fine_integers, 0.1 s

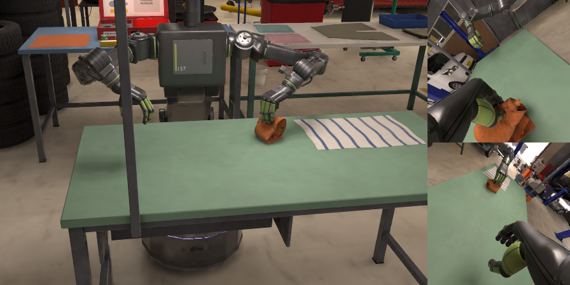R 559 -224 956, 1 0 -100, 3 100 0, 44, tips 15 17 124, 21 76 125, 4 76 125, -13 77 122, -27 79 109. L 414 246 877, 6 -17 -98, -32 93 -18, 4, tips 14 -33 125, 21 -53 126, 2 -52 127, -13 -49 122, -27 -49 110. Base. Camera 1961 -155 1529, -90 12 -43, 13 99 1
55850,-22393,95621,528,31348,-2,4428,1485,1707,12405,2088,7625,12528,409,7645,12486,-1265,7657,12204,-2740,7858,10917,41383,24634,87731,-5055,30576,-2766,431,1363,-3304,12471,2109,-5317,12645,231,-5154,12738,-1333,-4886,12199,-2717,-4906,10962,0,0,0

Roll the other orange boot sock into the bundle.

55868,-22406,95609,528,31349,-17,4448,1478,1648,12429,2090,7607,12526,415,7707,12477,-1263,7675,12207,-2714,7908,10960,40894,26381,86422,-5834,29558,-5954,0,2023,-7434,10371,1922,-2942,11496,535,-3664,11898,-1280,-4778,12119,-2710,-4902,10962,-4,17,-1
